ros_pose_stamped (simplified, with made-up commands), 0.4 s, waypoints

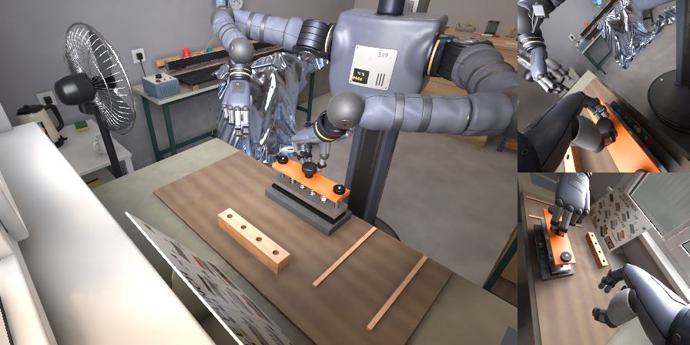R 441 -237 181, 0 1 -100, 87 50 1, 36, tips 15 21 125, 24 72 125, 6 72 125, -10 40 66, -22 40 59. L 455 -6 152, -1 0 -100, 45 89 -1, 27, tips 24 -28 124, 23 -68 124, 6 -72 125, -10 -43 56, -22 -42 51. Base. Camera 1083 280 596, -67 -48 -57, -58 81 -1
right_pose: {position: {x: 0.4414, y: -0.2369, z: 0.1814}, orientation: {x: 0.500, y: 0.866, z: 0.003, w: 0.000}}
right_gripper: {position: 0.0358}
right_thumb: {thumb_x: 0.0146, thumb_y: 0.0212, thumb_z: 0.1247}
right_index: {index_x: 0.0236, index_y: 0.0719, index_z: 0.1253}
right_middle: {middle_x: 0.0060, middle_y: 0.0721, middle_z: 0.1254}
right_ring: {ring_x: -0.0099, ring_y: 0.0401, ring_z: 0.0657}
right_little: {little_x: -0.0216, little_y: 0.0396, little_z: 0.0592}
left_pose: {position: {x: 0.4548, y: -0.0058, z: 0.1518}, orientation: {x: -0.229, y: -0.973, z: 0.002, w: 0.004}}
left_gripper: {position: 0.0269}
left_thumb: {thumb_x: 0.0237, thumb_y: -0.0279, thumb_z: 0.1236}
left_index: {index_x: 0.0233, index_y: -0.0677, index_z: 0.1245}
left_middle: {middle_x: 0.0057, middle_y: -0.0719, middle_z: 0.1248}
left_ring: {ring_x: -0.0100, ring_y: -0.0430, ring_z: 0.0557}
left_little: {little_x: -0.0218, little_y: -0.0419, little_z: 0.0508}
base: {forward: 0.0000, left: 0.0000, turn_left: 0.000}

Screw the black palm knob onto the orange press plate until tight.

right_pose: {position: {x: 0.4439, y: -0.2382, z: 0.1807}, orientation: {x: 0.500, y: 0.866, z: 0.003, w: -0.001}}
right_gripper: {position: 0.0366}
right_thumb: {thumb_x: 0.0148, thumb_y: 0.0213, thumb_z: 0.1247}
right_index: {index_x: 0.0245, index_y: 0.0722, index_z: 0.1254}
right_middle: {middle_x: 0.0068, middle_y: 0.0719, middle_z: 0.1254}
right_ring: {ring_x: -0.0099, ring_y: 0.0401, ring_z: 0.0659}
right_little: {little_x: -0.0214, little_y: 0.0396, little_z: 0.0593}
left_pose: {position: {x: 0.4603, y: -0.0067, z: 0.1518}, orientation: {x: -0.384, y: -0.923, z: 0.000, w: -0.001}}
left_gripper: {position: 0.0082}
left_thumb: {thumb_x: 0.0111, thumb_y: -0.0325, thumb_z: 0.1220}
left_index: {index_x: 0.0234, index_y: -0.0659, index_z: 0.1243}
left_middle: {middle_x: 0.0062, middle_y: -0.0662, middle_z: 0.1233}
left_ring: {ring_x: -0.0101, ring_y: -0.0433, ring_z: 0.0555}
left_little: {little_x: -0.0212, little_y: -0.0411, little_z: 0.0514}
base: {forward: 0.0000, left: 0.0000, turn_left: -0.001}
